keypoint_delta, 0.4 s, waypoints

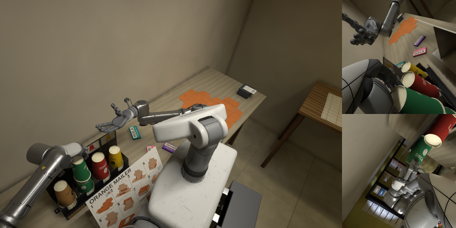R -220 712 694, -48 -72 -51, -42 70 -58, 104, tips 9 -10 133, 25 112 135, 6 112 136, -11 113 132. L -331 879 547, -10 98 14, -60 5 -80, 49, tips 13 -17 134, 25 -83 135, 7 -83 135, -11 -46 62. Base. Camera 1164, 9 69 72, 99 -12 0

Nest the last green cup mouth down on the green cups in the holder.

R500500500499503496502496502t500500500i500500500m500500500r500499500 L499563500509500513491501490t497493499i500500500m500506499r500500500 B500500500
